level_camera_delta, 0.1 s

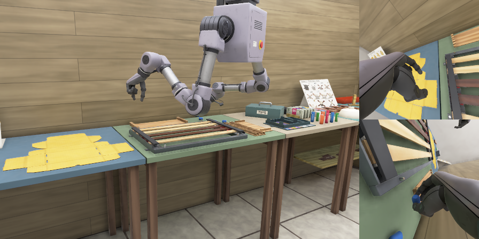R 136 398 1925, -42 82 40, -71 -3 -70, 15, tips 16 33 124, 22 64 125, 5 61 125, -12 43 56, -28 40 51. L -219 202 1381, 0 100 0, 84 0 -54, 26, tips 15 -18 124, 23 -75 125, 5 -43 74, -11 -40 66, -27 -38 59. Base. Camera 462, 0 22 98, 100 0 0

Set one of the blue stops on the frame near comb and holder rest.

R502488494484503489486t502518494i499489497m500490495r500500500l500499501 L500500500500500500501t500500500i500500500m500500500r500500500l500500500 B500500500
